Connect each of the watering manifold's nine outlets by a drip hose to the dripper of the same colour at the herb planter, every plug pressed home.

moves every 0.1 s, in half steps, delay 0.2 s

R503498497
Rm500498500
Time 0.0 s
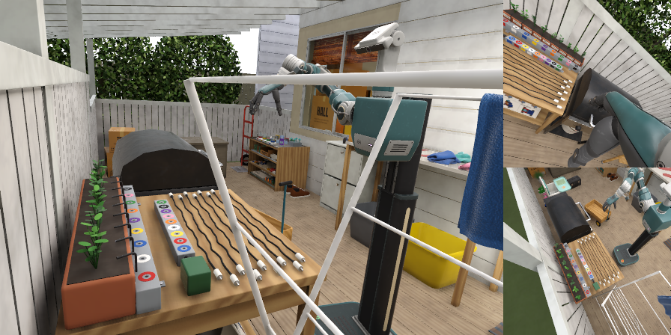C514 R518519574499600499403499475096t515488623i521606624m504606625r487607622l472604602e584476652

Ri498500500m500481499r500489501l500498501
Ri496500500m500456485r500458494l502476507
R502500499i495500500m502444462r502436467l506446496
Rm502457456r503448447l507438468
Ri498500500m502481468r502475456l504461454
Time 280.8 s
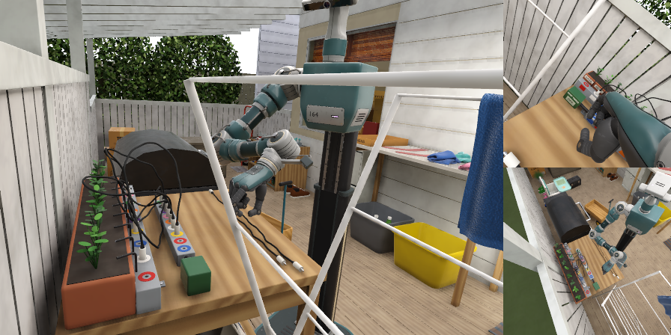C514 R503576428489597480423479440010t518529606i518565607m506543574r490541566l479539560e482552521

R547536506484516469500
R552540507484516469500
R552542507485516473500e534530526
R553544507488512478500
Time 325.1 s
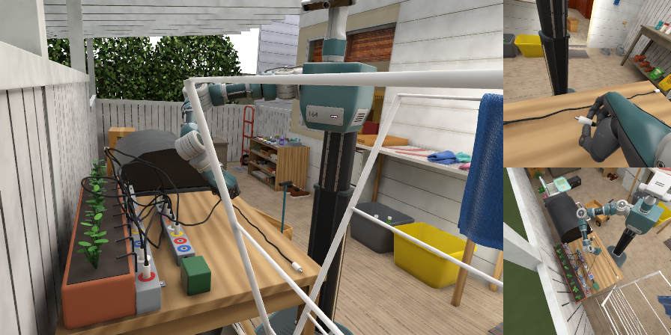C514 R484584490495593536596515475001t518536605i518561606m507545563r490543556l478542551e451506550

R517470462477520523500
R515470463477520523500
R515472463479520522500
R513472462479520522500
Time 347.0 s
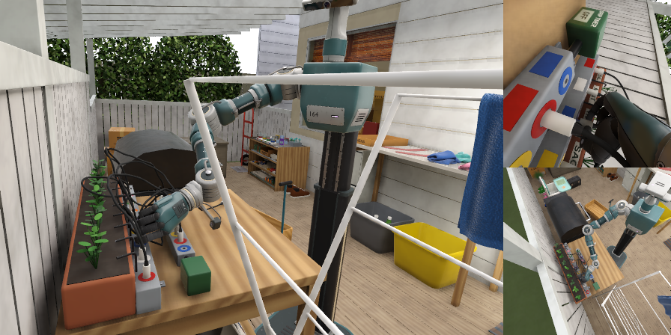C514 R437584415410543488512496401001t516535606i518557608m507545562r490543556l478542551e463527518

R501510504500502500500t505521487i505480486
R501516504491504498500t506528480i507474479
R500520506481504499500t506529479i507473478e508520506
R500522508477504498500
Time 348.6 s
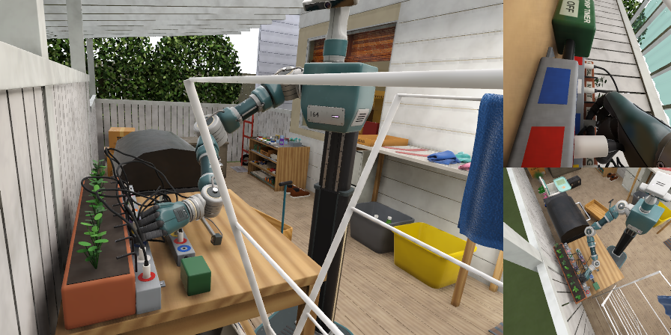C514 R437587415411541480504463407000t510538604i518558607m507545562r490543556l478542551e468536520

hold
R501510504511498501500
R500496500521494503500t511520488i505478485m500499503r500499502l500499501
R500494500526494506500t508505497i501493495m500499506r500499504l501498506
R502496501526494506500t506494503i499505500m500499510r500497507l500499506
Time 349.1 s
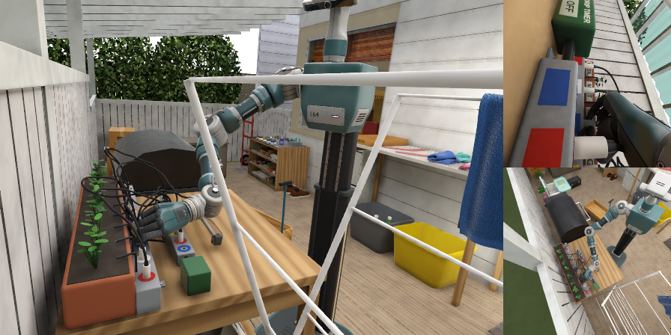C514 R437587415411542482504468405000t510538605i518558607m507545563r490543556l478542551e467534521

R509496502526494506500t506492501i499508500m500500509r500498508l501498507
R519492501524494504500t506492502i499508501
R538484502515498502500t504493501r500500502e494482491
R555472504506498498500i500501500r500500501l500500501e493484498
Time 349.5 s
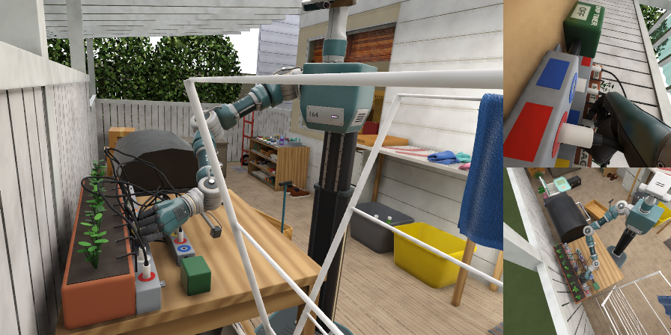C514 R438586415410542486509486401007t516531606i518563607m507544573r490540564l478539558e464530519

R566448507506496492500t501499500i500499500e485474504
R568426513511492487500t499502499i500498500e476458510
R567420518516486481500t498503499e470446518
R564428524521484476500e470442520
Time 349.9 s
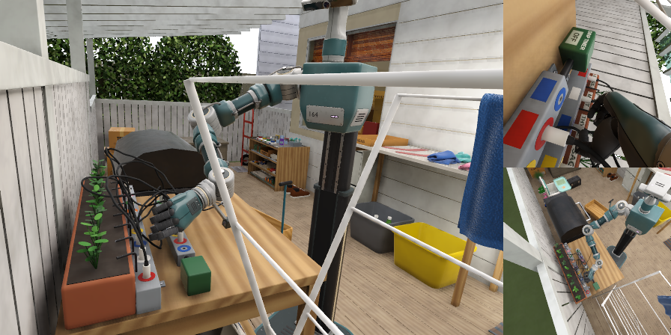C514 R449578416412546486512493401013t519527607i517566608m507544574r490540565l479539559e461524520

R562444533522482474500e473444524
R562458540522482474500
R558472547522482474500
R552482550522482474500
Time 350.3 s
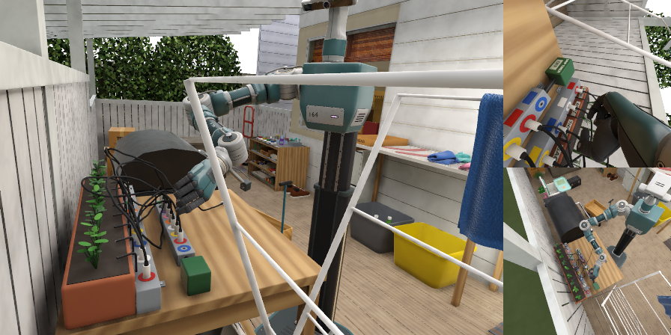C514 R462566422423562484524504403010t518529606i517565608m507544574r490540566l479539560e455513525

R544490557522482474500
R537494561522484474500
R527498563524484473500
R519502563523482471500e488464551
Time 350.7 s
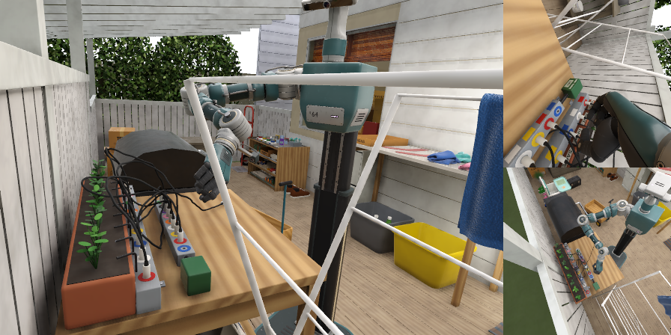C514 R473563434438577486538514408010t517529606i517565608m507544574r490540566l479539560e452507534

R511506565522482472500e491466554
R507506566522484474500
R505508565522484474500
R502508564522482474500
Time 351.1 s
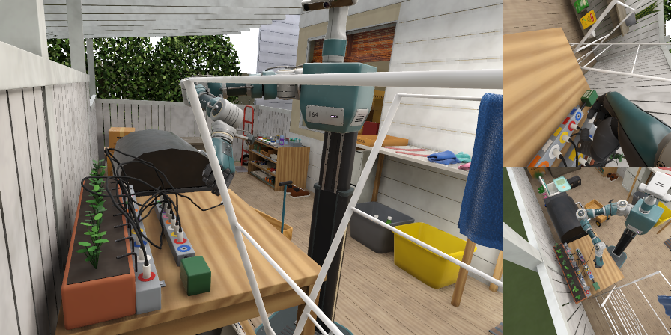C514 R477564448455589492552519417010t517529606i517565608m507544574r490540566l479539560e450500545

R500508564522482474500
R500510564522482474500
R501510566522482474500
R501510566524482473500
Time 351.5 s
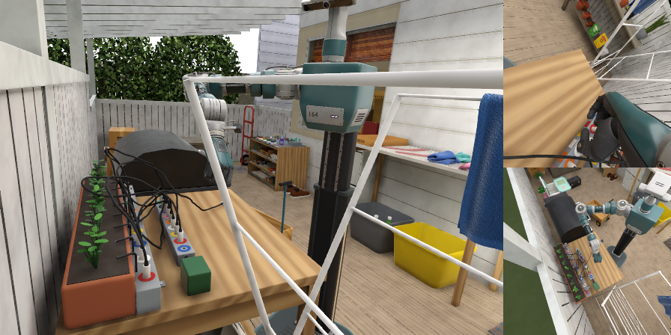C514 R477566462473596503566521428010t517529606i517565608m507544574r490540566l479539560e451498554

R501512566524482473500
R501516568522482474500
R502520570522484474500
R500524572523484475500
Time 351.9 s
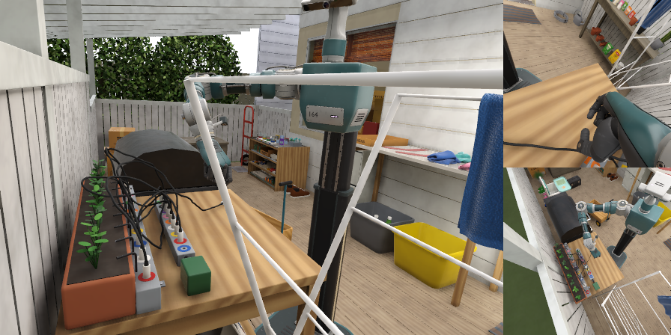C514 R477569476491598516579517441010t517529606i517565608m507544574r490540566l479539560e451499559

R500530572523482475500
R499538575522482474500
R497548577522482474500e502514499
R497558577523482475500e502520493
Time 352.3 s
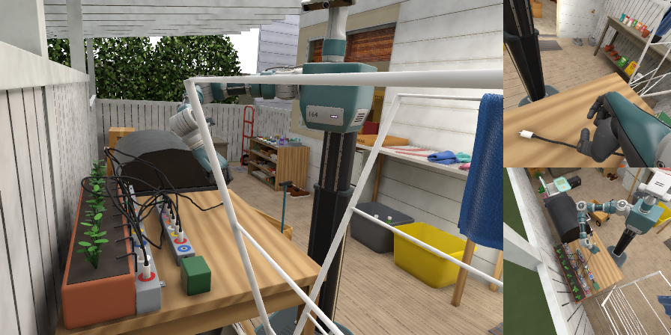C514 R478575492506595531588510454010t517529606i517565608m507544574r490540566l479539560e452503562

R497562569516486483500
R498562563512492489500
R499552552
R500538539
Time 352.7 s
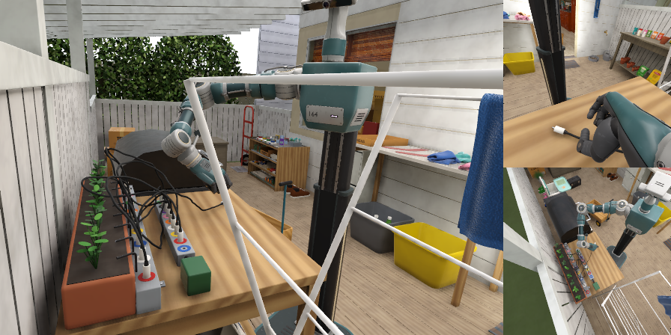C514 R477587508516588545593501465010t517529606i517565608m507544574r490540566l479539560e453507562

R501520520
hold
hold
R502498499
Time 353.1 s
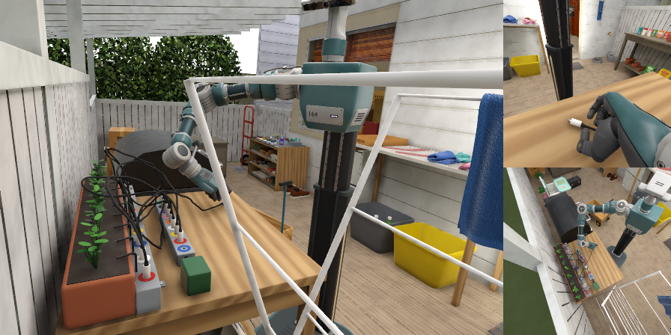C514 R476594515517587546594500465010t517529606i517565608m507544574r490540566l479539560e454509564

R503500503
R509508510
R517518516
R522530521
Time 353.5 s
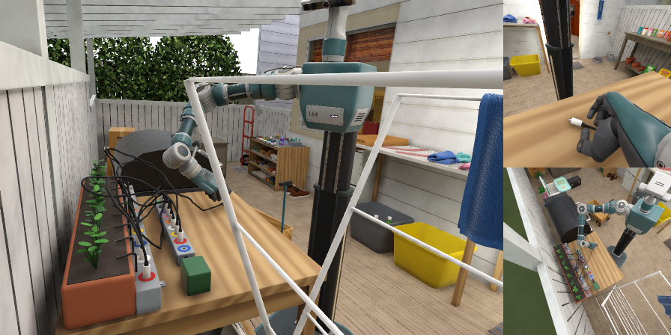C514 R476595516517587546594500465010t517529606i517565608m507544574r490540566l479539560e454509565

R522538521500498500500
R516536514
R508526506
R502514501
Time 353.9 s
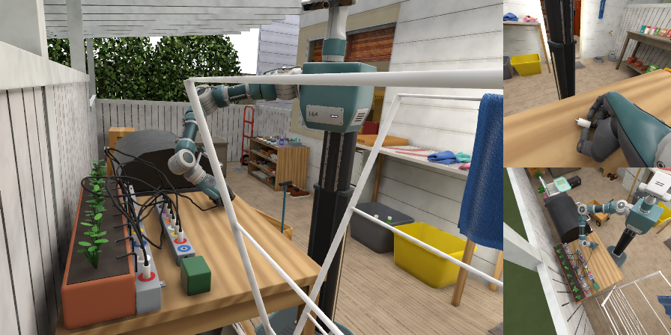C514 R480602520517587547594500466010t517529606i517565608m507544574r490540566l479539560e455512565

hold
R502504501i500499500
Rt500504499i501495498m500500498r500500499l500500499
Rt500508497i501491496m500500497r500500497l501500497
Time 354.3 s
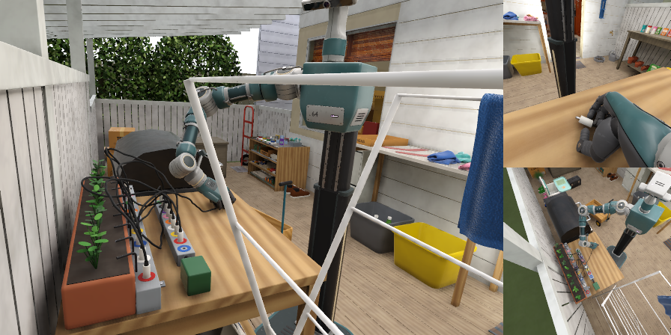C514 R480603520517587547594500466010t518529606i518564607m507544574r490540566l479539560e455512565

Rt500513495i502487494m500500497
Rt501512496i502490496m500500497r500500497l501501497
Ri502491496m500500497r500500497l501501497
Rt501510496i502491496m500500497
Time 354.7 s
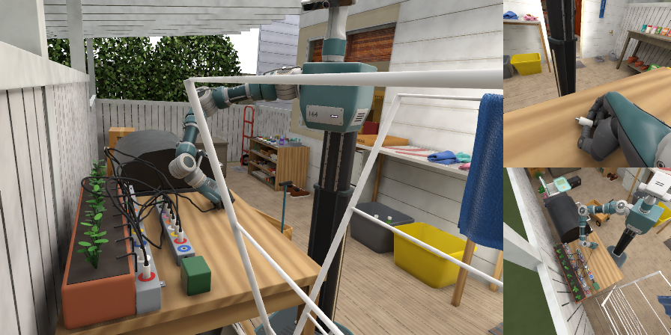C514 R480604520517587547594500466001t519535604i519558605m507544570r490540563l479539557e455512565

Rt500511495i501489495m500500497r500500497l500500498
Rm500500497r500500497l500500498
Rt500511495i502488495m500500497l500500498
hold
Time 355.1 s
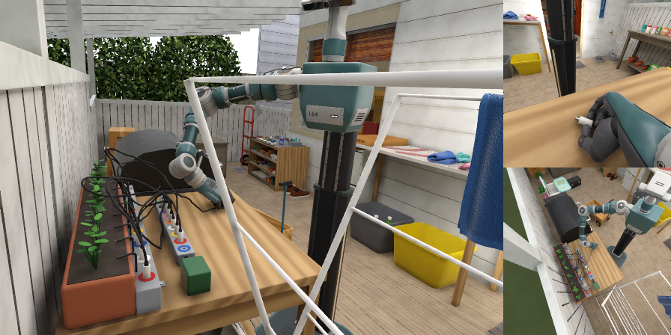C514 R480604520517587547594500466001t519536605i518558606m507544567r491540559l479540554e455512565

R502498501m500501497r499501499l500501498
R502478501499500502500e496480509
R504450499497502503500
R501422487490508511500t501508496i502491496r500501499l500501499
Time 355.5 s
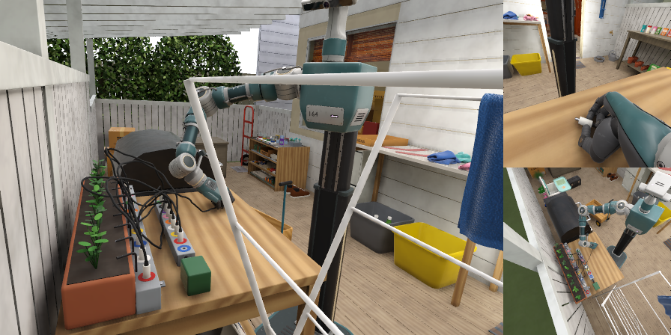C514 R480602520516587546594500466001t518535605i518558607m507545563r490541557l479541551e455511565

R500410477487514520500t500504498i501495498
R498420459482518525500r500501499
R495440441480518528500r500502499
R494458431480518528500
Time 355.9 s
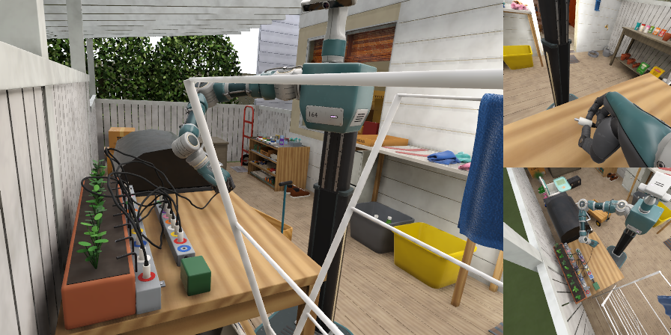C514 R479586515509593536590508457002t518535606i519558607m507545563r490542556l478542551e456502576

R494468431480518526500
R495474433480518526500
R495476435480518526500
R496480437480518528500
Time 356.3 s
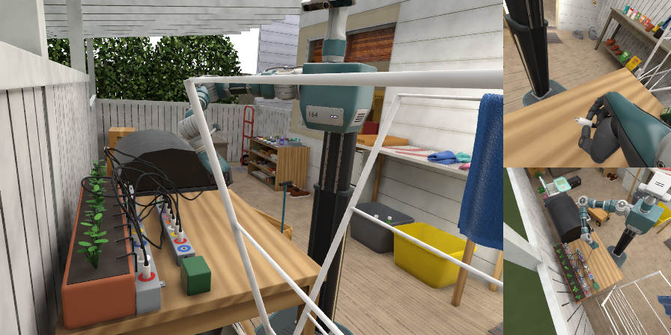C514 R477579500494597523581518444002t518534606i519558607m507545563r490543556l478542551e456499576

R496482439480518528500e495494487
R496482439480518528500e493492481
R497482441480518528500t501505498
R497482441480518526500t501506498i501494497
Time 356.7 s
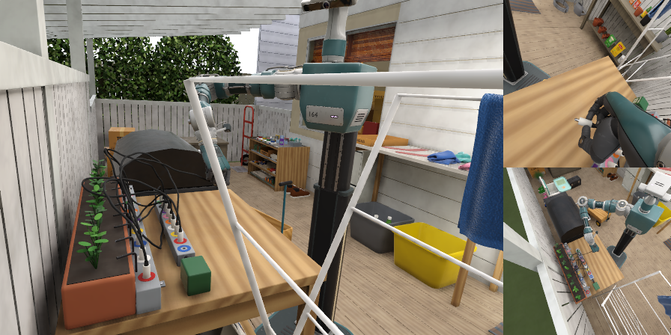C514 R475575486477597511568524431002t518534606i519558607m507545563r490543556l478542551e455498572

R495482441478518526500t501505498i501495497
R495482441478518528500
R497482441480518528500t501507497i501494497
R496482439480518528500t501505498i501495498
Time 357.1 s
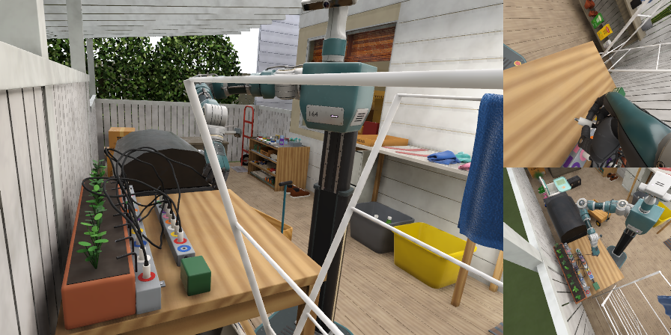C514 R472571473459591501554525419002t518534606i519558607m507545563r490543556l478542551e453500566

R498484438478518528500
R500486438478518528500t500507497i501494497
R500488436480518528500t500508496i501492496
R499490432480518528500t500510495i501491495
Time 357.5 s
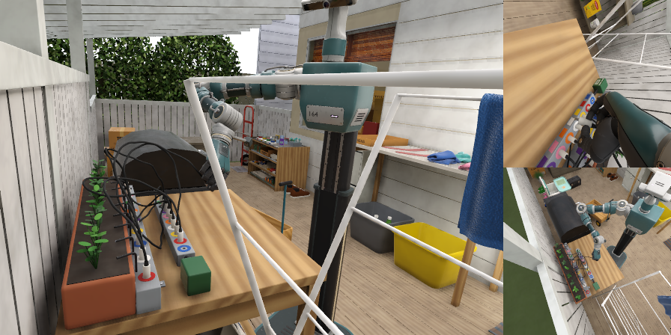C514 R471567460442581495538521410002t519534606i519558607m507545563r490543556l478542550e452505555

R500492430478518528500t501511494i502490494e506532422
R504494427478518528500t501512494i502489494
R507496424480518528500t501511495i502490494
R509502417480518528500i502489494
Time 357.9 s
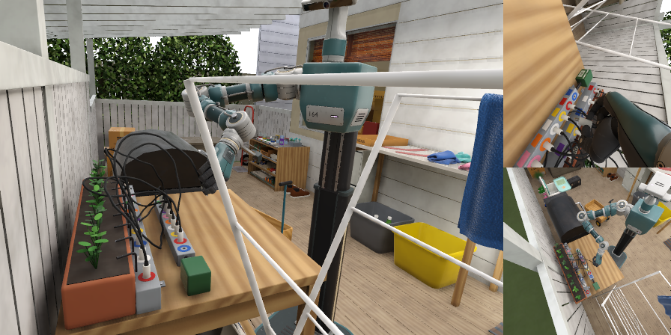C514 R470565445426567493521513403002t518535605i518558607m507545563r490543556l478542550e453512538

R512508412480518528500t501512494i502489493
R509522417483514523500t502514493i503487493
R504536427488510516500e540532432
R495544456494504510500
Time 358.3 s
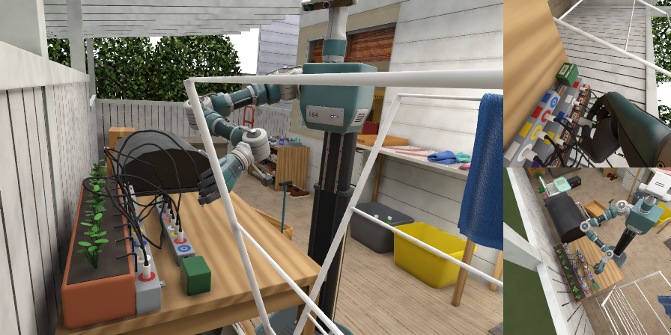C514 R471566427415552495507502400001t518535606i518558607m507545563r490543556l478542550e461522518

R492546484
R494530500t501512494i502489494
R499512502500500500500t501508497i502492496
Rt500506498i501494497
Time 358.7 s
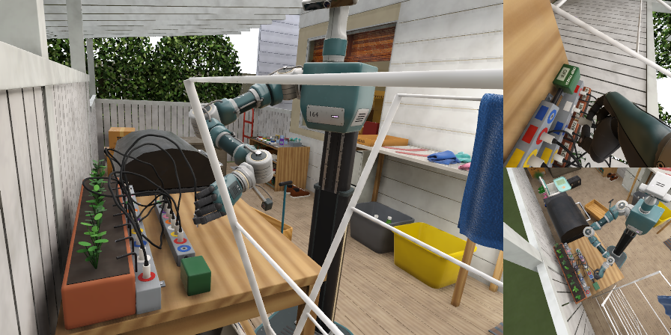C514 R469574421412548496505500400001t519535606i518558607m507545563r490543556l478542550e465526513

hold
hold
hold
hold
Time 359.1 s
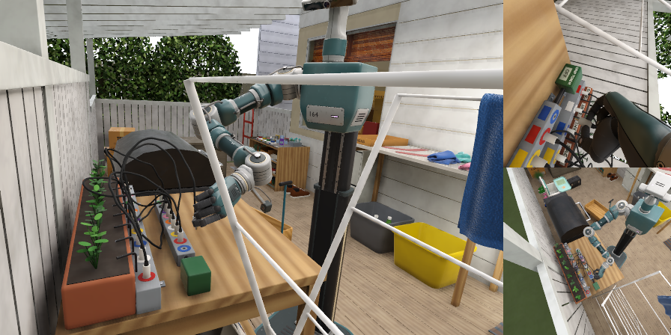C514 R469575421412548496505500400002t519534607i518558607m507545563r490543556l478542550e465526513

R502512499501500502500
R502526499501500504500
R501540498502500506500
R499544496500500508500
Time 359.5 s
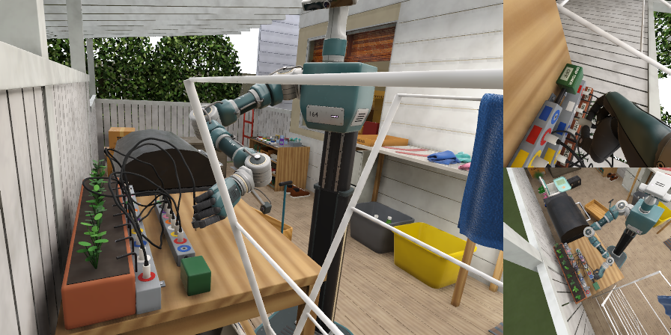C514 R469577421412547496505500400002t518534607i518558607m507545563r490543556l478542550e466528513

R489540499500500508500e511512493
R475526500500500508500
R473512499502500506500
R479506499501498504500
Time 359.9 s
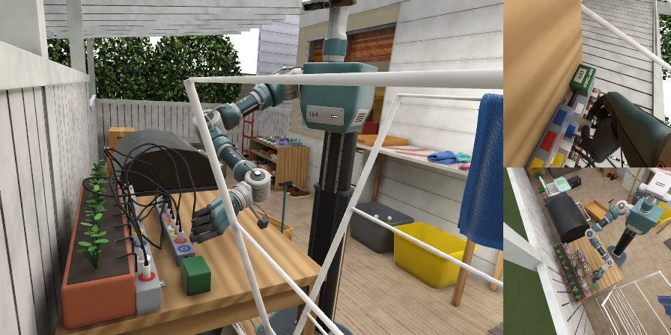C514 R466585420409542496505501400002t518534607i518558607m507545563r490543556l478542550e468531511

R489502499
hold
hold
R502498501
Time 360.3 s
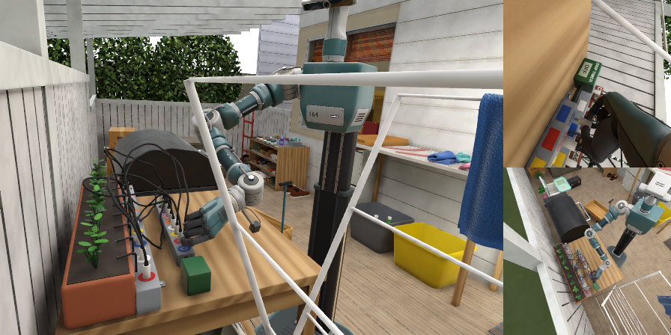C514 R462586420409541496505501400002t518534607i518558607m507545563r490543556l478542550e468530512

Rt501508496
R502500501502500499500t501509495i501493496
R502504499
R502506499501502498500
R502508499
